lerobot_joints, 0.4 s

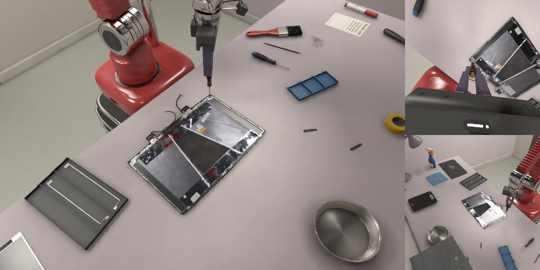R joints -12 -10 130 -1 63 158, 340 61 134, -4 -3 -100, 57 -82 0, 17. Camera 797 -412 720, -43 39 -82, 74 67 -6
{"j1.pos": -11.8, "j2.pos": -10.5, "j3.pos": 129.6, "j4.pos": -1.2, "j5.pos": 63.3, "j6.pos": 157.7, "grip.pos": 13}

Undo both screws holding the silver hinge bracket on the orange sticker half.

{"j1.pos": -12.6, "j2.pos": -11.1, "j3.pos": 130.6, "j4.pos": -2.6, "j5.pos": 61.6, "j6.pos": 113.9, "grip.pos": 6}
